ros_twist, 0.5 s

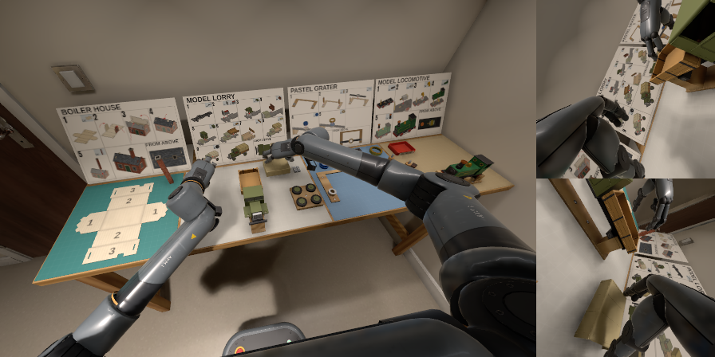R 723 -154 63, 53 -6 -84, 16 99 3, 94, tips 17 -9 123, 28 100 125, 6 102 125, -13 40 66. L 620 141 110, 57 29 -77, -79 44 -42, 73, tips 17 -2 123, 28 -92 125, 6 -92 125, -13 -40 67. Base. Camera 128 -12 609, 67 -11 -74, -16 -99 0

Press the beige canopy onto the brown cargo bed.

right_twist: {linear: {x: 0.001, y: 0.011, z: 0.006}, angular: {x: 0.10, y: 0.11, z: -0.65}}
right_gripper: {position: 0.094}
right_thumb: {thumb_x: 0.000, thumb_y: 0.000, thumb_z: 0.000}
right_index: {index_x: 0.000, index_y: 0.000, index_z: 0.000}
right_middle: {middle_x: 0.000, middle_y: 0.000, middle_z: 0.000}
right_ring: {ring_x: 0.000, ring_y: 0.000, ring_z: 0.000}
left_twist: {linear: {x: 0.001, y: 0.000, z: 0.000}, angular: {x: 0.00, y: 0.00, z: 0.00}}
left_gripper: {position: 0.074}
left_thumb: {thumb_x: 0.000, thumb_y: 0.000, thumb_z: 0.000}
left_index: {index_x: 0.000, index_y: 0.000, index_z: 0.000}
left_middle: {middle_x: 0.000, middle_y: 0.000, middle_z: 0.000}
left_ring: {ring_x: 0.000, ring_y: 0.000, ring_z: 0.000}
cmd_vel: {linear: {x: 0.000, y: 0.000}, angular: {z: 0.000}}
